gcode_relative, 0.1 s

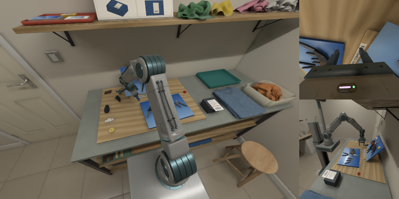R 619 88 919, 9 -27 -96, 95 33 -1, 64. Base. Head -14 47. Camera 1 130 1543, 66 -17 -73, -25 -97 0

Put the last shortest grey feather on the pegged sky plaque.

G91 G1 X16.2 Y21.8 Z0.2 A-0.3 B-0.2 C3.6 S63.9
